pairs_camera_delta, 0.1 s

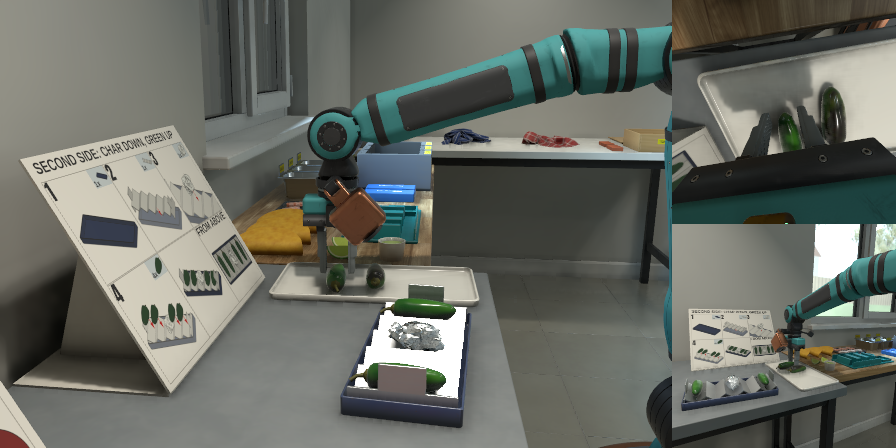R 3 70 1126, 1 97 23, 100 0 -6, 37. Camera 359, -1 -97 -23

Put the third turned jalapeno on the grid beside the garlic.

position x=+0 y=+0 z=+0 rotation rx=+0.0 ry=-0.6 rz=-0.2 grip=-16
